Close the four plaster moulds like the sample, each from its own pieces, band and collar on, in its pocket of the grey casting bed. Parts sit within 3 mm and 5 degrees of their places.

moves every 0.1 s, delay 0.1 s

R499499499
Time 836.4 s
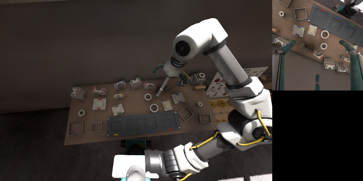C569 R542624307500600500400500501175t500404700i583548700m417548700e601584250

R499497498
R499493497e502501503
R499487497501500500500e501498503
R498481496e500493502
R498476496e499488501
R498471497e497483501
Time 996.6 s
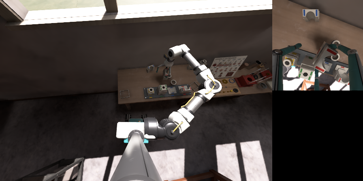C569 R578713384500600501599500485114t500426699i553525701m448525701e621640307

R559497482499535499500
R559498482499535499500
R559499483500535499500
R559499483500535499500e518504470
R559500482500535499500e516504472
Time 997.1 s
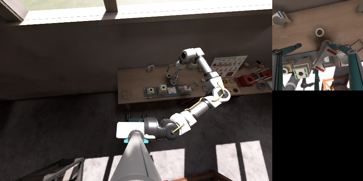C569 R603713377500600500579500438114t500426699i553525701m448525701e631642294

R559501482500535499500e514504474
R559503483500535499500e513507474
R559505483500535499500e511507476
R554507484500533499500e509508480
R549509485500529499500e507507484
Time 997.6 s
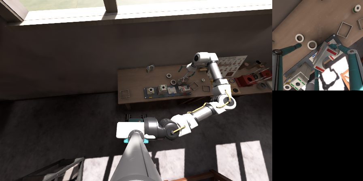C569 R628715371500600500538500408114t500426699i553525701m448525701e637644283

R538511488500523499500e505507488
R527514491500517499500e503507493
R516518494500510499500e501506497
R507521497500505499500e500505501
R502525498
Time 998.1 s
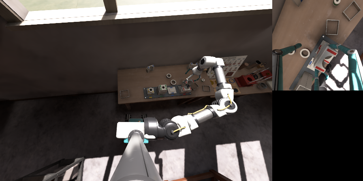C569 R642722367501600500511500401114t500426699i553525701m448525701e639647278

R499526499500501500500
R499528498
R499526499
R499523499
R498517499
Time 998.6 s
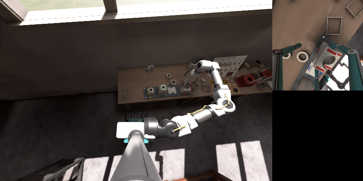C569 R642734367501600500510499400114t500426699i553525701m448525701e639649278

R498510498
hold
hold
hold
hold
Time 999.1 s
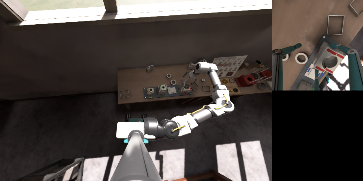C569 R642738367501600500510500400114t500426699i553525701m448525701e639651278

hold
hold
hold
R498497499
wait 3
R498497500501500501500
hold
R499499498
R499500496
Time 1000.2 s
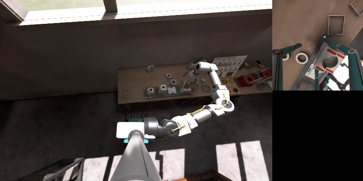C569 R642738368500600500510500400114t500426699i553525701m448525701e639651278

R499502495
R499503496
R499504497
R499504498
R499504497
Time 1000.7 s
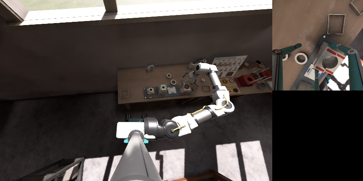C569 R642740367500600501510501401114t500426699i553525701m448525701e639651277

R498503496
R498501496
R499501497
R499502498
R499503498
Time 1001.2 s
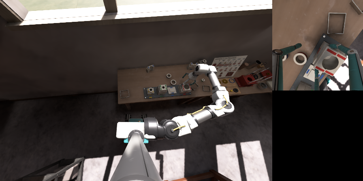C569 R642742366500600501510501401114t500426699i553525701m448525701e640652277

hold
hold
Rt500491500i506503500m492505500
Ri515509499m483510498
Rt500492500i519512497m479512497
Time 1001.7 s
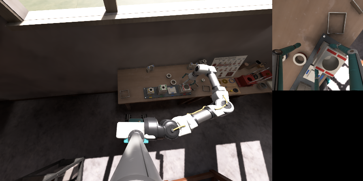C569 R642743366500600501510501400123t500421700i556526701m445527701e640652277

R499499499t500494500i512509498m487509498
Ri500503500m501503500
Ri494500501m507500501
hold
Ri496500500m503499500
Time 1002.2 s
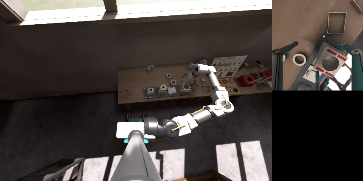C569 R642743366500600501510501400147t500413699i567536699m433538699e640652277

hold
Rm501500500
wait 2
R498492499
R498485499
R498477499
R498473498
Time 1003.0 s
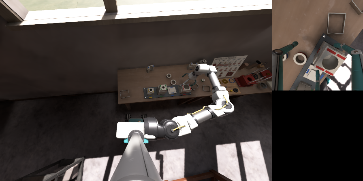C569 R642740366500600501510501401144t500413699i564537699m436537699e640652277

R493471497
R486470496
R472471494500499500500
R458472491
R441475488e500493496
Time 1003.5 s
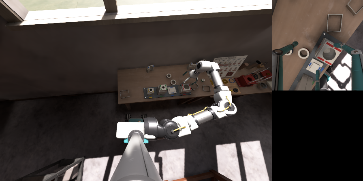C569 R637729365500600501510501401144t500413699i564537699m436537699e640650275

R429477486e500493499
R422479485499499500500e498493505
R419481484e496492510
R418483483499498501500
R417485483
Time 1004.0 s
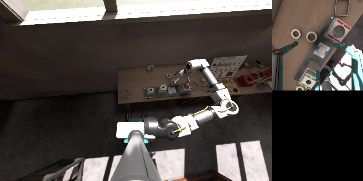C569 R607721360500600501512501401144t500413699i564537699m436537699e640646275

R417489483
R417492484500499501500
R418495484
R418498483500498501500e480491537
R418501483e475489541
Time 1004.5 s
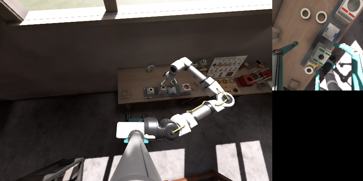C569 R573717353500600501513501401144t500413699i564537699m436537699e635643287

R418504483e469489545
R418507483
R418510483499499501500
R417514483
R417517484500498501500e448500550
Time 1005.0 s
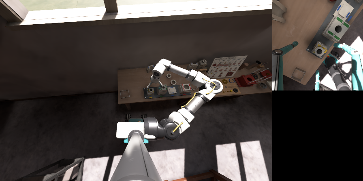C569 R540720346500600500515500401144t500413699i564537699m436537699e621639307

R417520484e440502549
R418521483e435505546
R418523483500499500500e431509543
R418524483e428512538
R418526483500499501500
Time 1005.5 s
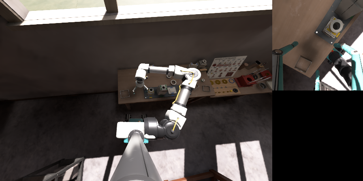C569 R506730340500600500517500401144t500413699i564537699m436537699e595640328

R419526483500499501500
R424526484
R432525486501499501500
R446526488501499501500
R461525491
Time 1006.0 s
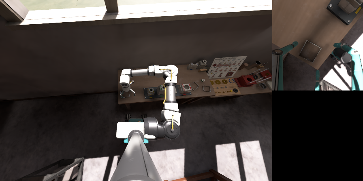C569 R475740334500600500518500402144t500413699i564537699m436537699e564647339

R477524494
R489523497e490512501
R496522498
R499520499
R499516499
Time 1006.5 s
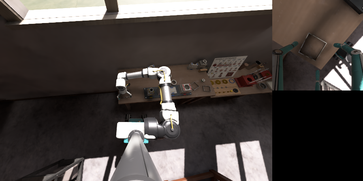C569 R468750332500600500518500402144t500413699i564537699m436537699e553652340

R499513499
R499508499
hold
hold
hold
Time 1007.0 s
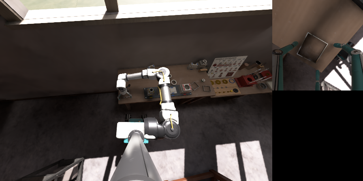C569 R468754332499600500518500402144t500413699i564537699m436537699e553655340

hold
hold
R499500499
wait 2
R500502500
R500505501500499500500
R500511501
R500517501
R499518500500500499500
R499515500
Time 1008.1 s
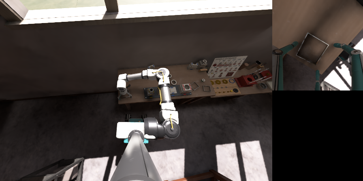C569 R468758332499600500519500402144t500413699i564537699m436537699e552657340

R499508499
R500504499500500500500
hold
hold
R499499499
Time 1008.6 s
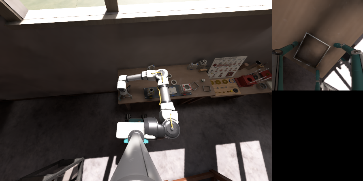C569 R468762332500600500519500402144t500413699i564537699m436537699e552660340

hold
Rt500510500i480489501m519489501
Ri479488502m521488502
Rt500510500i480488500m520488500
Rt500507500i489494499m512493499
Rt500512500i487491498m512493498
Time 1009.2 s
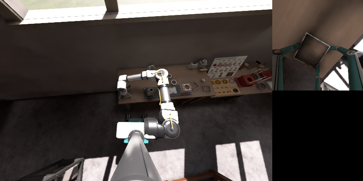C569 R468762332500600500519500402107t500422699i544526701m456526701e552660340

Rt500515500i486488497m513490497
Rt500519501i485485497m514487497
Rt500523502i487482497m512484497
Rt500523502i490480497m509482498
Ri492478497m507480498
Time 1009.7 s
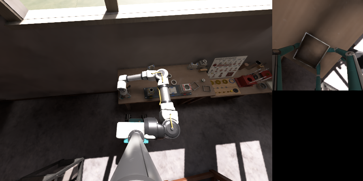C569 R468762332500600500519500402094t500423698i534524699m466524699e552660340

hold
hold
R499494499
R500488499
R504480499
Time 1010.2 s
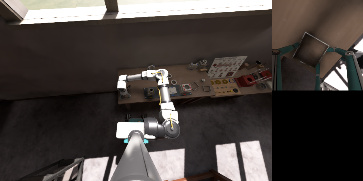C569 R468761332500600500519500402094t500421698i535521699m466521699e552660340

R511475500
R523470501
R535467502
R550464503500501500500
R562463503e567473487
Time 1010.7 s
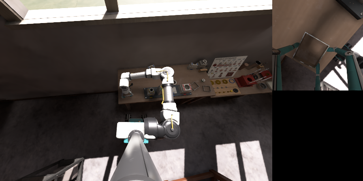C569 R477750333500600500519500402094t500421698i535521699m465521699e560653340

R570462504e573472481
R573462504500501499500e576473474
R575462503e577477467
R575462504500501499500e577480460
R575463504e575484454
